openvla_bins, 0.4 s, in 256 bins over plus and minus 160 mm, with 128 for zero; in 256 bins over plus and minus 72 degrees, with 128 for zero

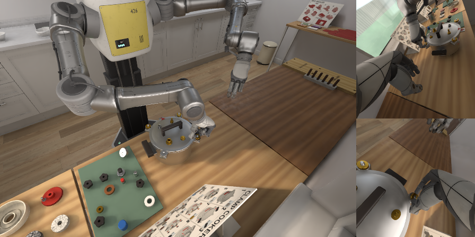R 85 79 718, -20 76 62, 85 -18 50, 7, tips 17 35 123, 18 68 124, 7 49 68, -11 47 60. L 259 -128 800, -2 71 71, 30 -67 68, 32, tips 15 -27 135, 26 -74 136, 7 -75 136, -11 -43 71. Base. Camera 703, 2 -71 -71

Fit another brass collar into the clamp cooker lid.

128 129 129 128 128 128 20 128 122 130 127 134 130 128 128 128 128 128 128 128 128 128 128 128 128 78 128 128 128 128 128 128 128 128 128 128 128 128 128 128 128
